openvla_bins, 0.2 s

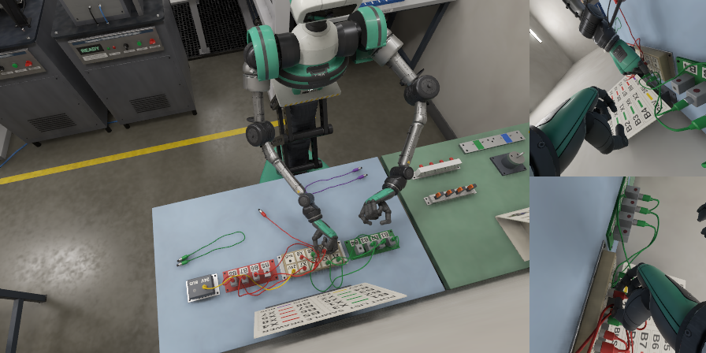R 229 303 1104, -19 98 1, 95 19 -25, 2, tips 14 35 106, 18 57 108, 6 45 62, -10 43 56, -22 42 50. L 397 176 1005, -2 95 -31, 100 1 -5, 15, tips 17 -26 106, 17 -68 108, 6 -43 74, -10 -40 66, -21 -39 59. Base. Camera 2021, -3 -47 -88

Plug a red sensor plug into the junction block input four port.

128 128 128 128 128 128 0 127 123 131 127 132 131 128 128 128 127 129 127 128 128 128 128 128 128 128 128 128 39 128 128 128 128 128 128 128 128 128 128 128 128 128 128 128 128 128 128
